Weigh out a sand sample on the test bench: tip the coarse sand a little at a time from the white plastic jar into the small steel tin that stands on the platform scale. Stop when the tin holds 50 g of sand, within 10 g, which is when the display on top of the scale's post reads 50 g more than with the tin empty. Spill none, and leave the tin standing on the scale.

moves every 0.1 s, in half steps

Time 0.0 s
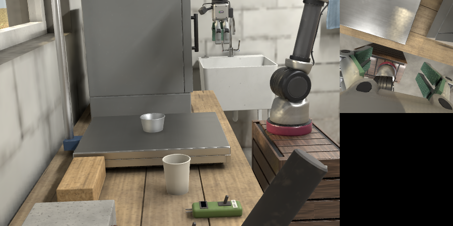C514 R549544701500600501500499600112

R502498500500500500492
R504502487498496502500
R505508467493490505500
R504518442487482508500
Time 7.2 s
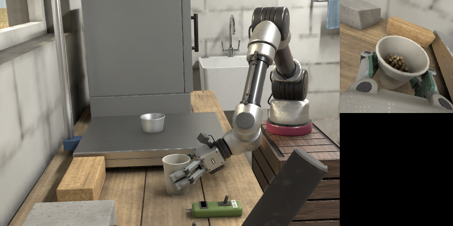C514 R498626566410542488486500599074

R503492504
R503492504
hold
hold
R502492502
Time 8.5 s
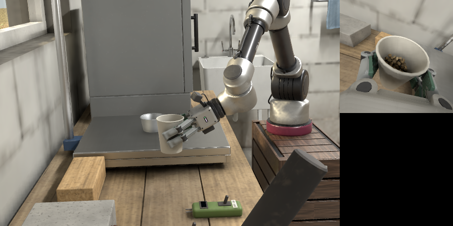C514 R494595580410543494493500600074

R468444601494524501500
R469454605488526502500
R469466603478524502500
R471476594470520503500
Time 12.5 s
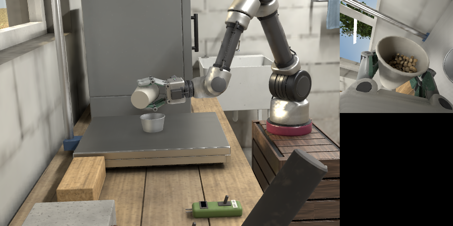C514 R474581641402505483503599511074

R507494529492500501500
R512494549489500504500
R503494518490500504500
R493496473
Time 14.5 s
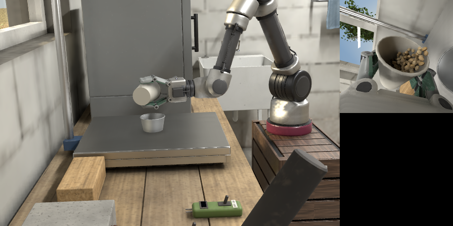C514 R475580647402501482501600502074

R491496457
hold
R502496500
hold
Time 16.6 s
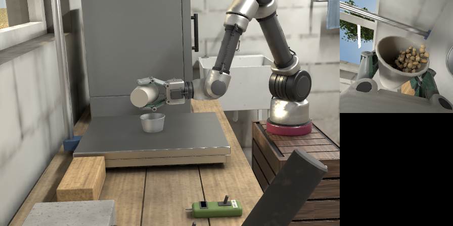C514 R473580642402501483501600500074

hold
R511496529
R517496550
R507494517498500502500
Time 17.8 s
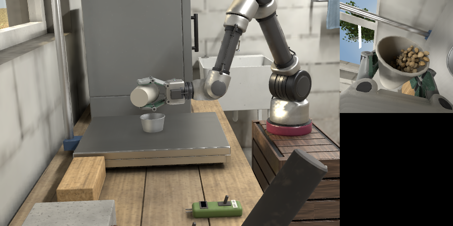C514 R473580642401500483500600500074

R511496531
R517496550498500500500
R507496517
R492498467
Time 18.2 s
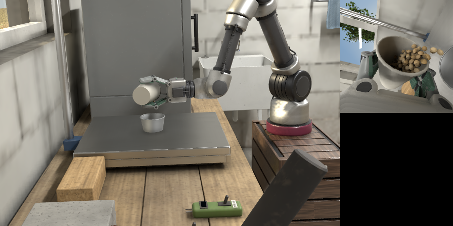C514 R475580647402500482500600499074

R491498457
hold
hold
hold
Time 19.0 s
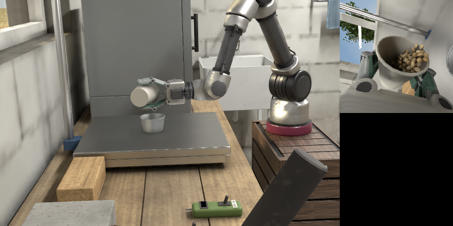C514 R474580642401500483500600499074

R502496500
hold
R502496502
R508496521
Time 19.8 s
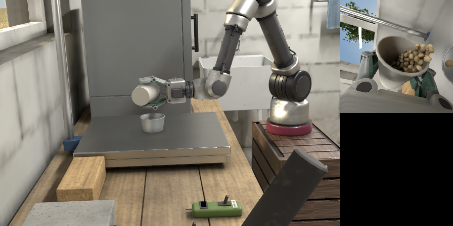C514 R474580643401500483500600499074

hold
R501496496
hold
hold
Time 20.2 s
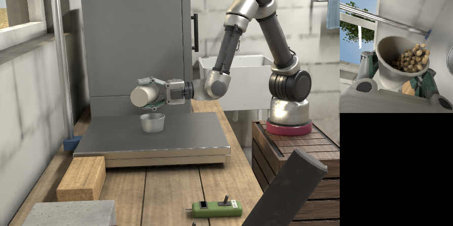C514 R473580642401500483500600499074

hold
hold
hold
hold
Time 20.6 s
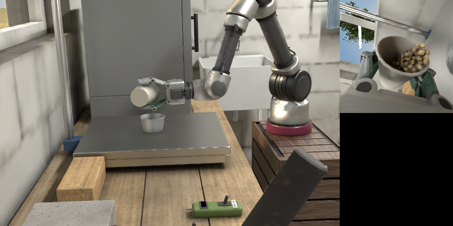C514 R473580642401500483500600499074

hold
R509496531
R515496550
R507496517
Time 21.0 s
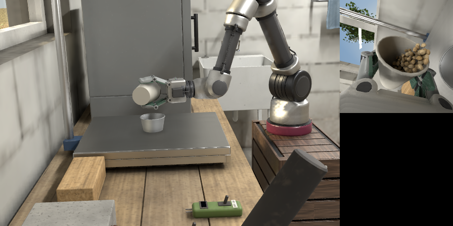C514 R475580648402500483500600499074

R494496466
R491498459
R497496482
hold
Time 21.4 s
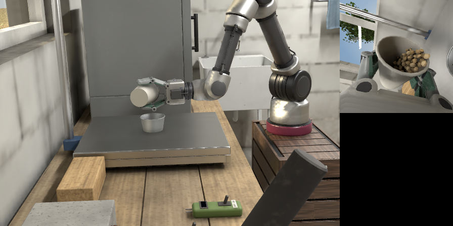C514 R473580642401500483500600499074

hold
hold
R502496500
hold
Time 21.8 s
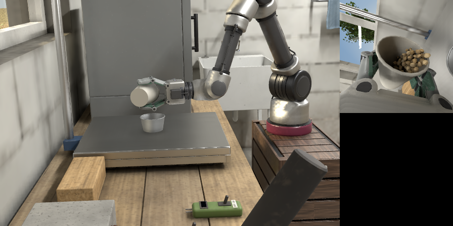C514 R473580642401500483500600499074

hold
hold
R509496531
R515496550498500500500
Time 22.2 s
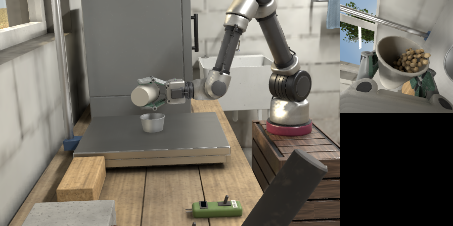C514 R474580643401500483500600499074

R507496517
R494496466
R491498459
R497496482
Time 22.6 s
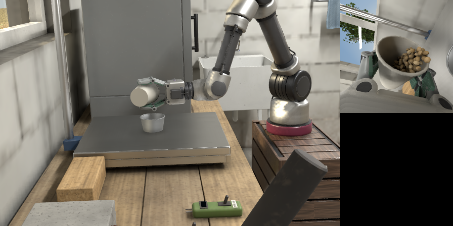C514 R473580642401499483500600498074

hold
hold
R502496502
hold
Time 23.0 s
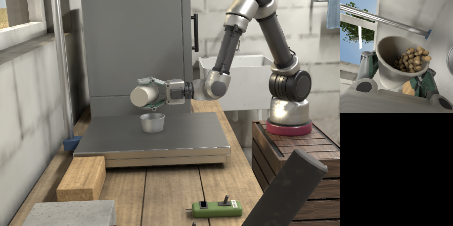C514 R473580642401500483500600498074

hold
hold
R511496529
R516496548
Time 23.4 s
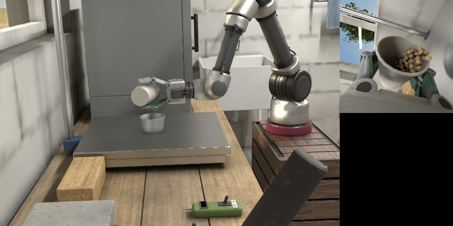C514 R475580645401500483500600498074

R507496517
R492496467
R491498459
R497496482
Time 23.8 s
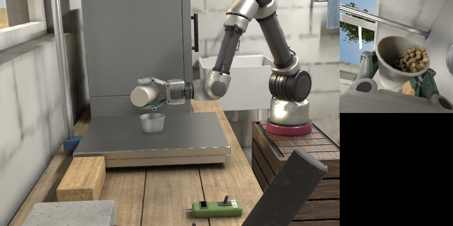C514 R473580642401499483500600498074

hold
hold
R502496502
hold
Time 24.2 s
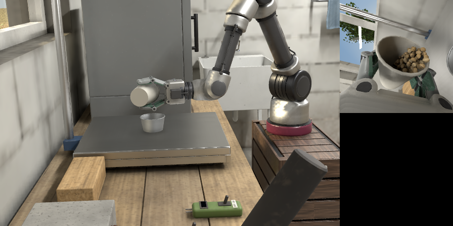C514 R473580642401500483500600498074

hold
hold
R511496529
R516496548
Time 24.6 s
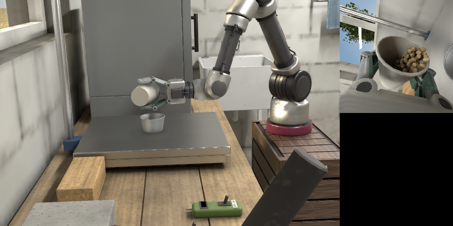C514 R474580645401500483500600498074

R507496517
R492496467
R491498459
R497496482
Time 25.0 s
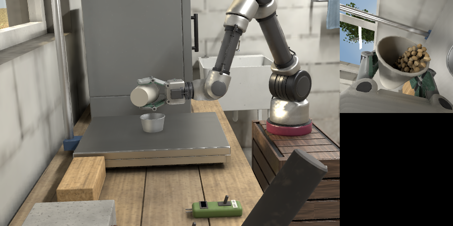C514 R473580642401499483500600498074

hold
hold
R502496502
hold
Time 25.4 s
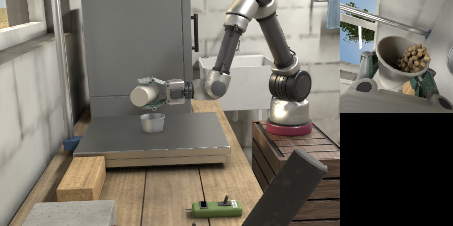C514 R473580642401500483500600498074

hold
R511496529498500500500
R516496548
R507496517
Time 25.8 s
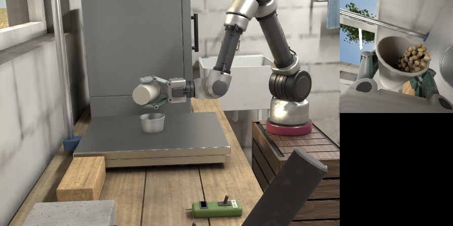C514 R475580648402499483500600497074

R492496467
R491498459
R497496482
hold
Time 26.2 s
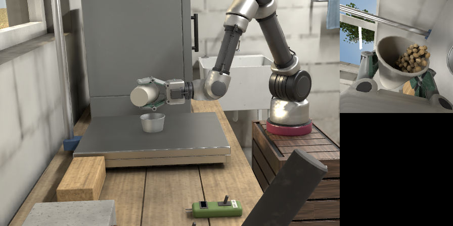C514 R473580642401499483500600497074

hold
R502496502
hold
hold
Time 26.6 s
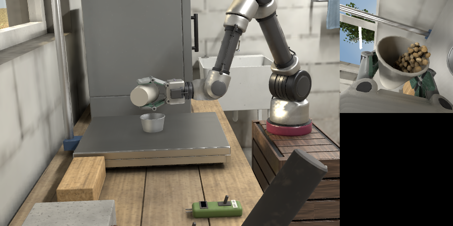C514 R473580642402499483500600497074

hold
R504496499
hold
hold
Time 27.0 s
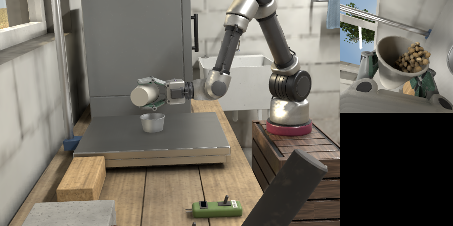C514 R474580642401499483500600497074

R505496519
R514496548498500502500
R512496533
R497496482
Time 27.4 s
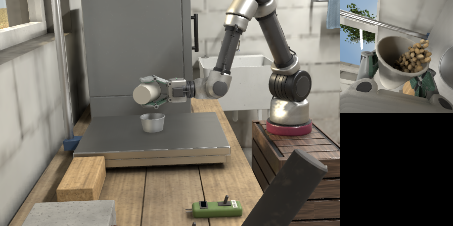C514 R475580647402498482499600497074

R488496455
hold
R501496494
hold
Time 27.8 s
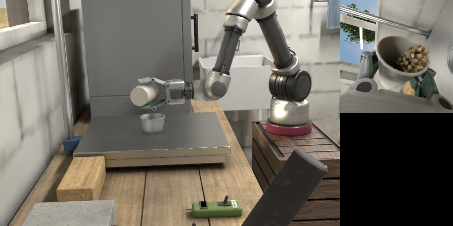C514 R473580642401498483499600497074

hold
R502496502
hold
hold
hold
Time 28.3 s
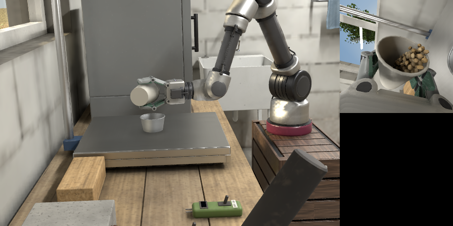C514 R473580642402498483499600497074

R509498529502500500500
R514498548504500499500
R507498517504500499500
R494496466
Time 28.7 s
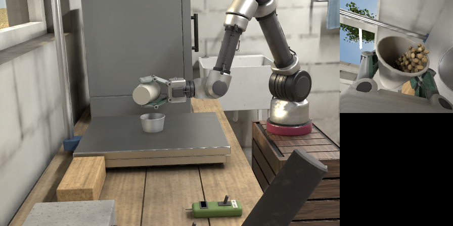C514 R475580648402499482499600498074

R491498459
R497496482
hold
hold
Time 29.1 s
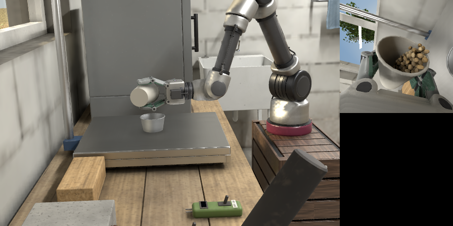C514 R473580642401499483500600499074

hold
hold
hold
R502496498
hold
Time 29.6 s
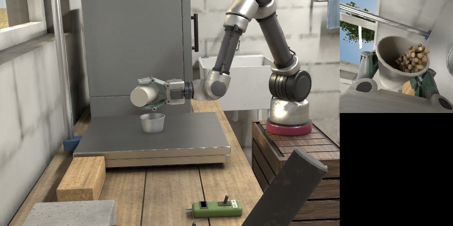C514 R473580642401499483500600499074

hold
hold
R511496531
R517496550
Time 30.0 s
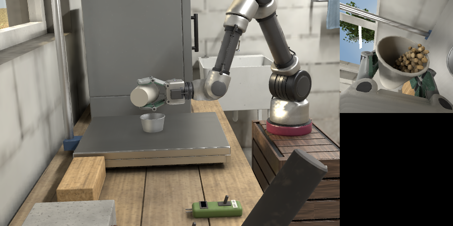C514 R474580643401499483500600499074

R507496517
R492496467
R491498459
R499496482
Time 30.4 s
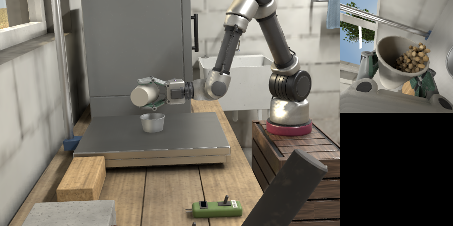C514 R473580642401499483499600499074

hold
hold
R500496500
hold
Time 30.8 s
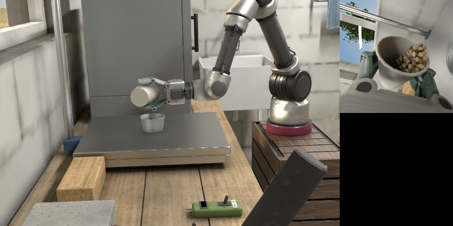C514 R474580642401499483500600499074

R502496502
hold
R502496502498500500500
R503496504
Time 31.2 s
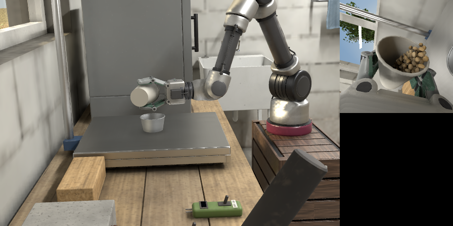C514 R473580642401499483500600499074

R509496527
R516496548
R507496519
R493496469
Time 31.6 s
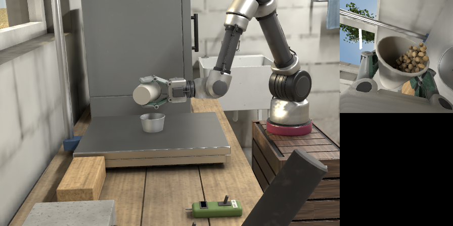C514 R475580647402499482500600498074

R491498457
R499496480
hold
hold
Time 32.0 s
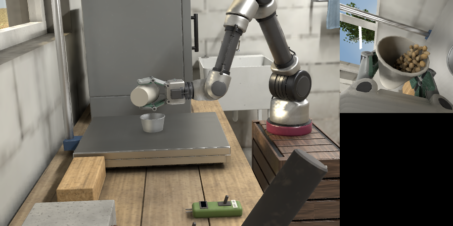C514 R474580642401499483500600498074

R502496500
hold
hold
hold
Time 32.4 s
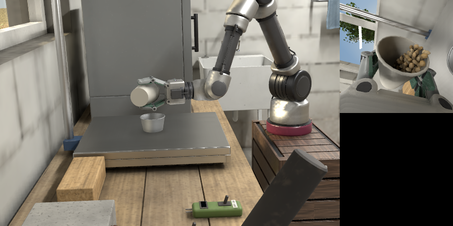C514 R474580642401499483500600498074

hold
hold
R509496531
R515496550
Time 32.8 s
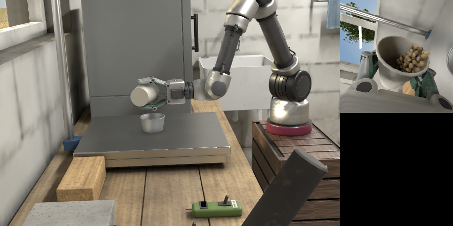C514 R474580642401499483500600498074

R507496517
R492498467
R491498459
R497496482
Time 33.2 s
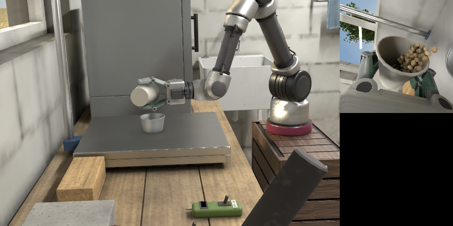C514 R473580642401499483499600498074

hold
hold
R502496502
hold
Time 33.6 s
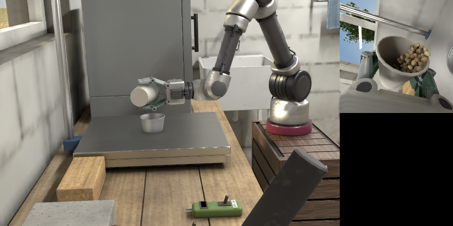C514 R473580642401499483500600498074

hold
R511496529
R516496548
R507496517
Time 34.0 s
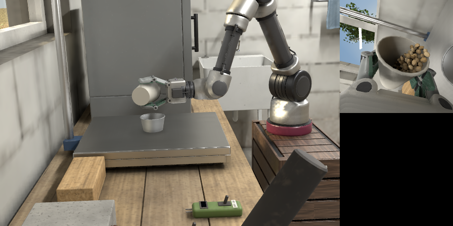C514 R475580647402499483500600498074

R492496467
R491498459
R497496482
hold
